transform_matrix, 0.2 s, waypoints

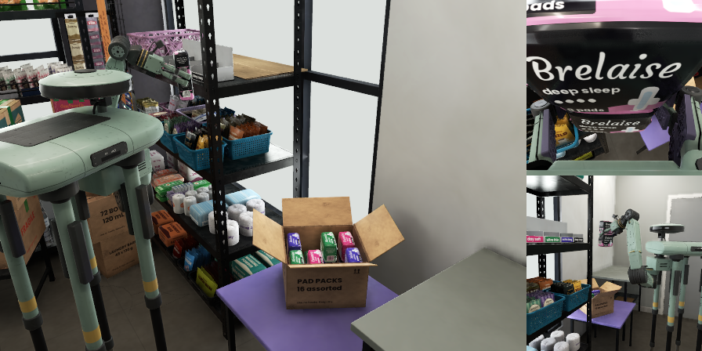R 563 -1 1340, 56 -69 -46, -77 -63 0, 86. Base. Camera -734 -1011 1641, 81 43 -40, 46 -89 -2
matrix: 0.296 -0.774 0.559 0.563 -0.358 -0.633 -0.687 -0.001 0.886 0.003 -0.464 1.340; gripper: 0.086
base: 0.000 0.000 0.000

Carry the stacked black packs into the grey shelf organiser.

matrix: 0.337 -0.679 0.652 0.594 -0.314 -0.734 -0.602 0.039 0.888 -0.002 -0.460 1.367; gripper: 0.085
